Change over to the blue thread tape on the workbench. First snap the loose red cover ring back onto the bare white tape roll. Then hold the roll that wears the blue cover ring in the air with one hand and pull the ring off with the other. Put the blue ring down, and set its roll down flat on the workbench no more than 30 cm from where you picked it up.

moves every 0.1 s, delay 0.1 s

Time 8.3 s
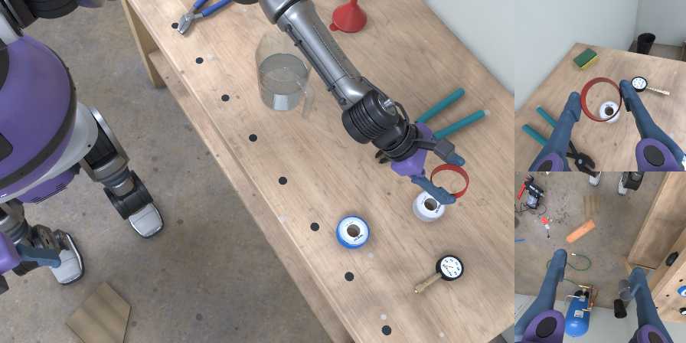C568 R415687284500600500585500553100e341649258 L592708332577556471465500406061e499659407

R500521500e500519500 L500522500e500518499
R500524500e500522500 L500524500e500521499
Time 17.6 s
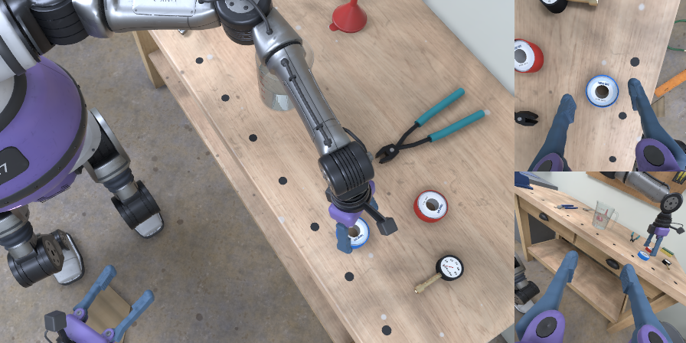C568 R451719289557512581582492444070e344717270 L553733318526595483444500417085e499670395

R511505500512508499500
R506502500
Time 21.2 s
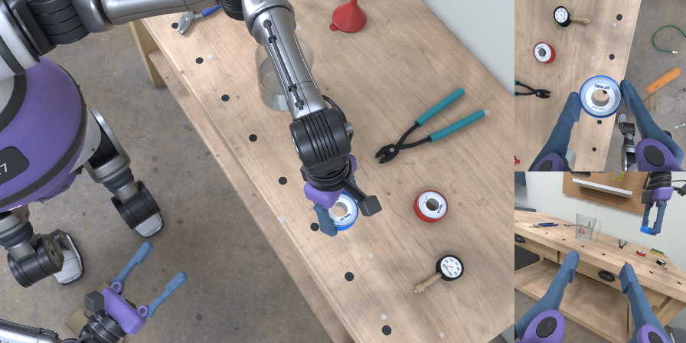C568 R465721301564500577577500436067e353721279 L535703316527595482445500417063e498659403

R512500515 L446500495
R512500515 L446500495e499495500
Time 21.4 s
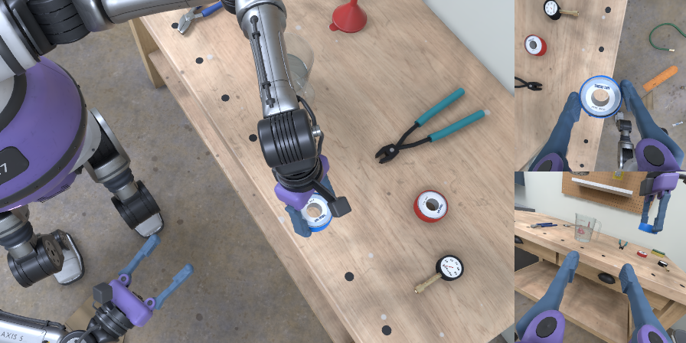C568 R468721304564500577577500436067e356720281 L523703315526595482444500417063e497659404

R512499514 L446500495e498491496
R511499513 L446500494
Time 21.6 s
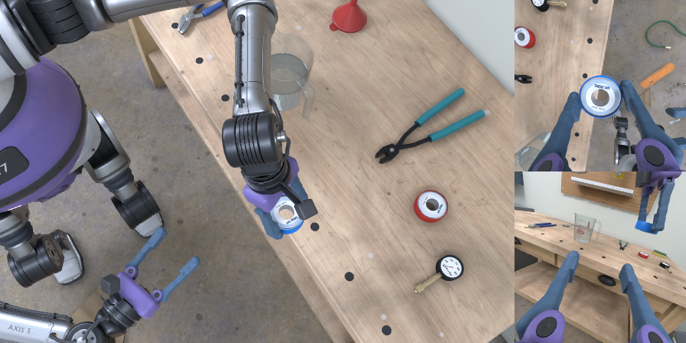C568 R471721308564500577577500436067e358720283 L511703314526595482444500417063e497657403

R510499511 L447500494
R509499511 L447500494
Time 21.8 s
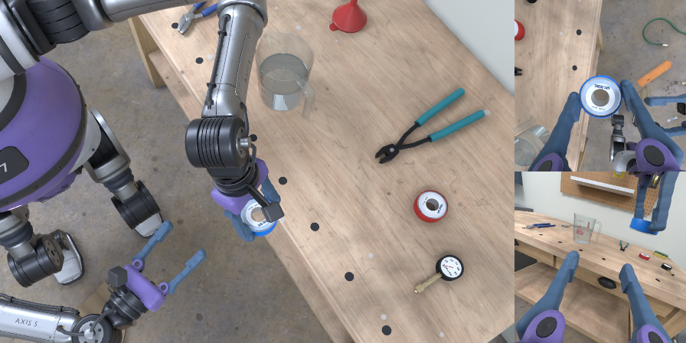C568 R473721310564500577577500436067e360719285 L500702313526595482444500417063e497655401

R507499509 L449500495e496489483
R506499507 L454500496500501500500
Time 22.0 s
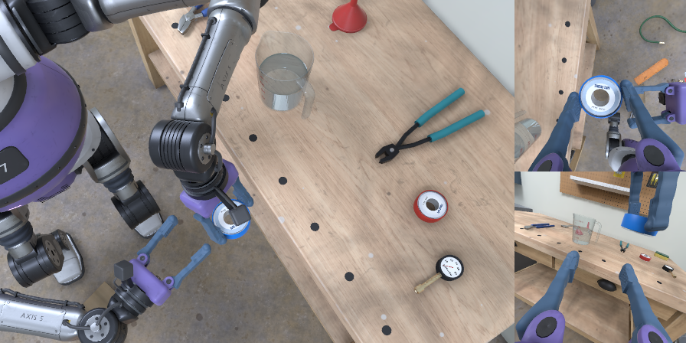C568 R475721313564500577577500436067e361719286 L488702312526595482444500417063e496653397

R505500505 L465500497
R503500504 L477500498
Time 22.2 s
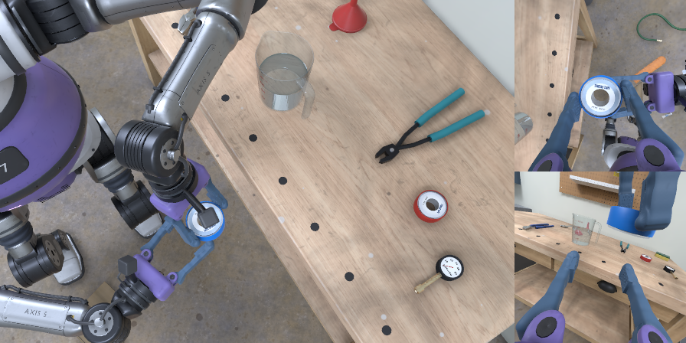C568 R476720314564500577577500436067e362718286 L481702311527595482444500417063e495652395

L489500499
hold
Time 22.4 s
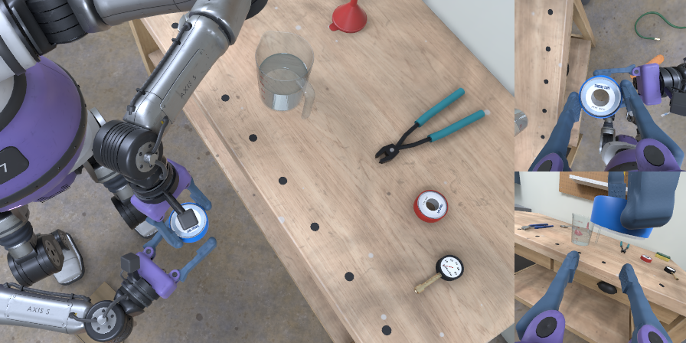C568 R477720315564500577577500436067e363718287 L474702311526595482443500418063e495651393

hold
hold
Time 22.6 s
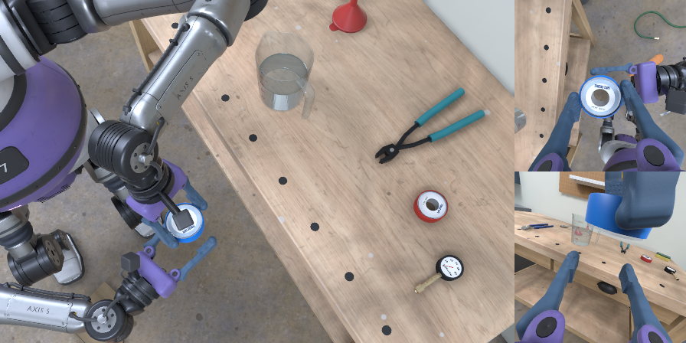C568 R477720315564500577577500436067e363718287 L474702310526595482443500418063e495651393

hold
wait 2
R501493500
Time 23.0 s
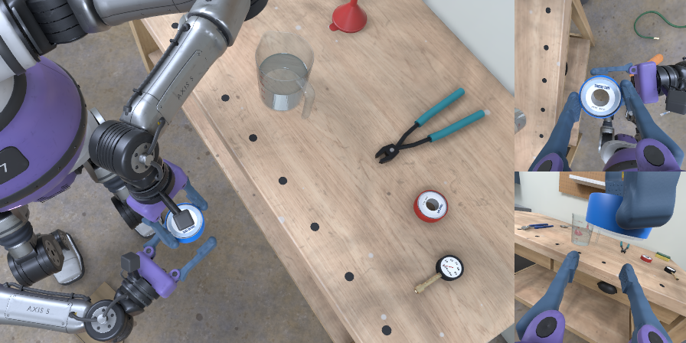C568 R477720315564500577577500436067e363718287 L474702310526595482443500418063e495651393

R501485500
R500478499 L500500500
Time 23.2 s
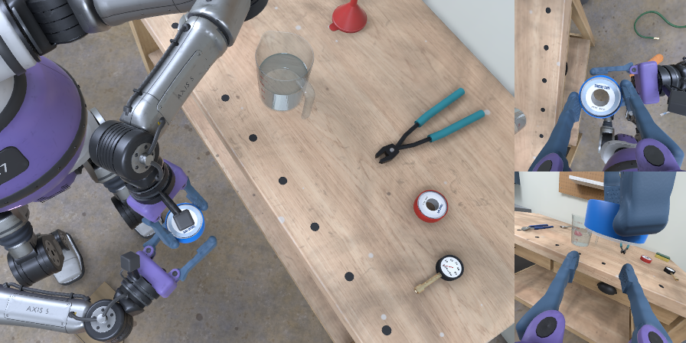C568 R477718315564500577577500436067e363718287 L474702310526595482443500418063e495651393

R500476499
R500480499
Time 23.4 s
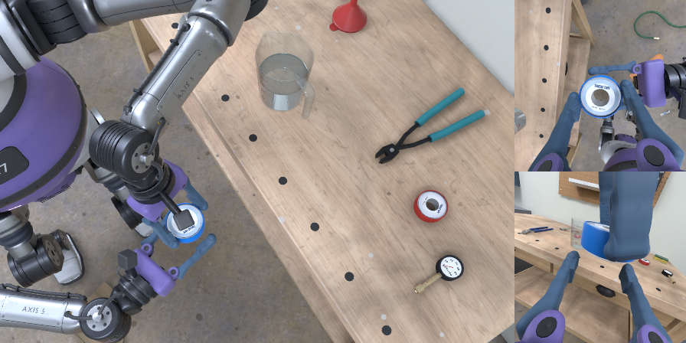C568 R477712314564500577577500436067e363715284 L474702310526595482443500418063e495651393

R500487500
R500494500
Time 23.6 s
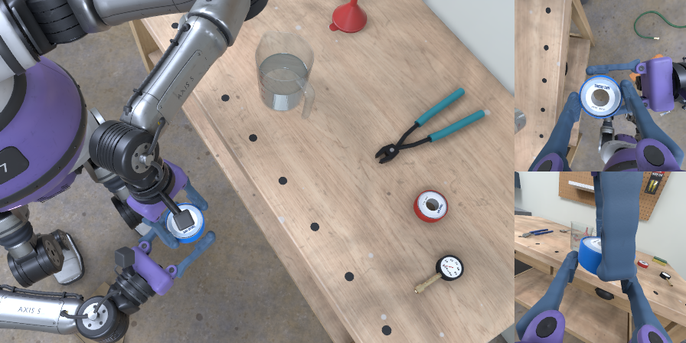C568 R477709314564500577577500436067e362714284 L474702310526595482443500418063e495651393

R500498500
hold
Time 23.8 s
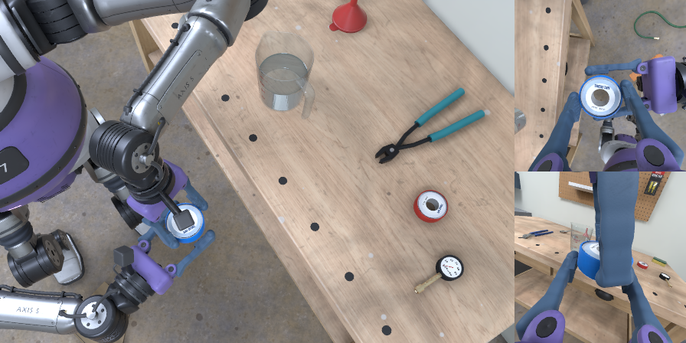C568 R477708314564500577577500436067e362714283 L474702310526595482443500418063e495651393

R500500500500500500494
hold
hold
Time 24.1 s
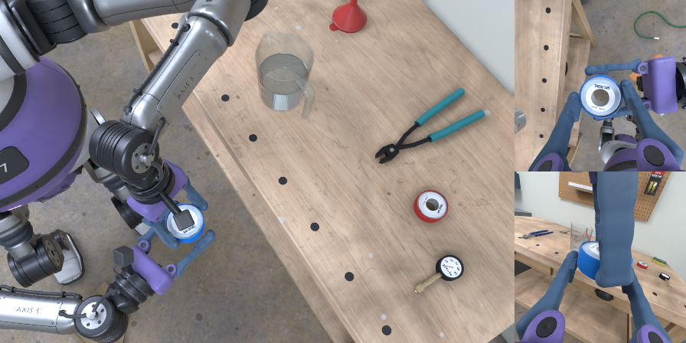C568 R477708314564500577577500436061e362714283 L474702310526595482443500418063e495651393

hold
R500499500
R500497500
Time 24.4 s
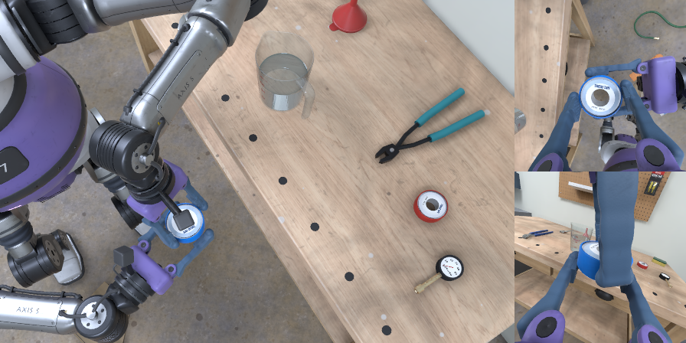C568 R477708314564500577577500436061e362714283 L474702310526595482443500418063e495651393

R500497500
R500498500
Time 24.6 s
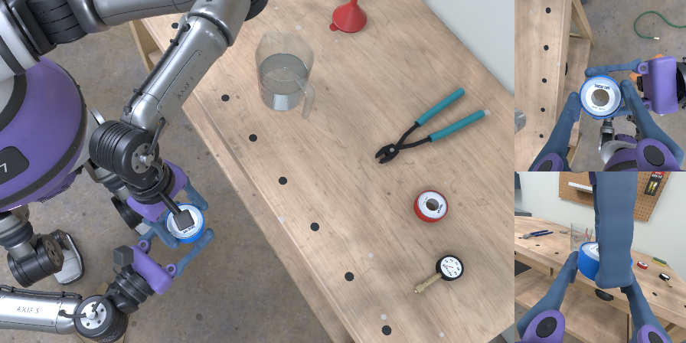C568 R477708314564500577577500436061e362714283 L474702310526595482443500418063e495651393

R500499500500500500485
hold
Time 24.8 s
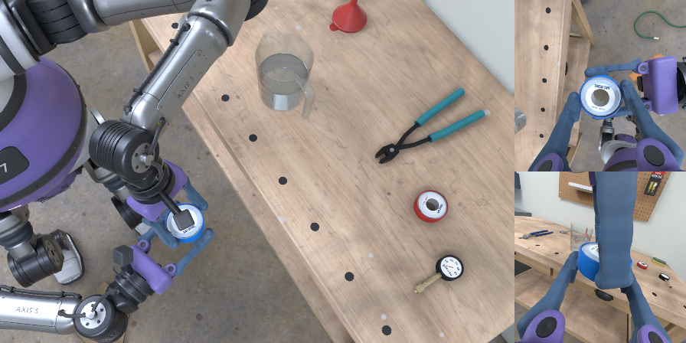C568 R477708314564500577577500436061e362714283 L474702310526595482443500418063e495651393

hold
R500499500
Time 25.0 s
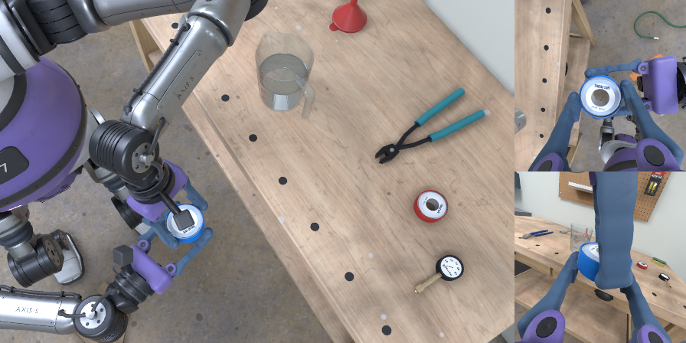C568 R477707314564500577577500436057e362714283 L474702310526595482443500418063e495651393

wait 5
R500498500
hold
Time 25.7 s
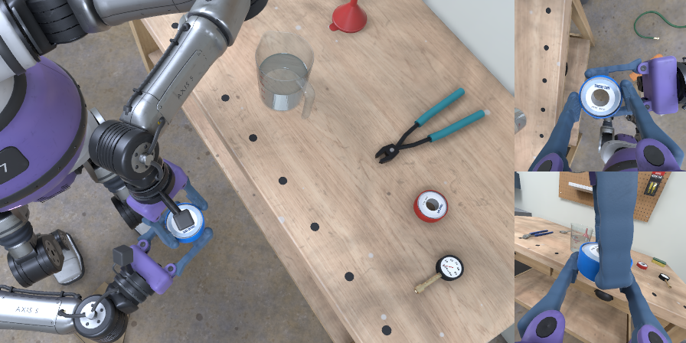C568 R477707314564500577577500436057e362714283 L474702310526595482443500418063e495651393

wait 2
L500501500
L500499500
L500496500
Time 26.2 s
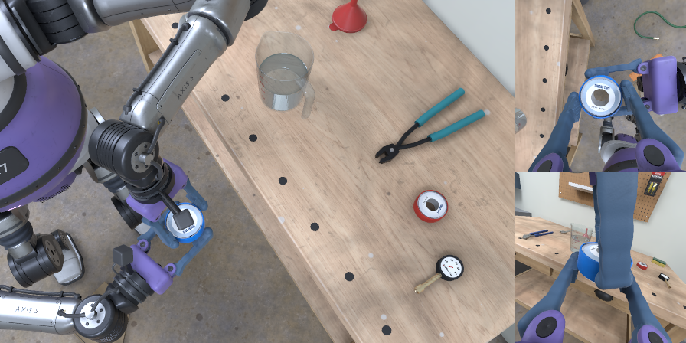C568 R477707314564500577577500436057e362714283 L474702310526595482443500418063e495651393

L500494500
R500502499 L500491500
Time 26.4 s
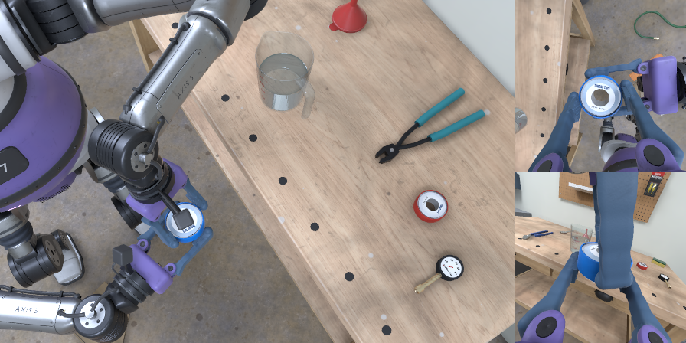C568 R477706314564500577577500436057e363713283 L474701310526595482443500418063e495650393

L499487500
L499486500
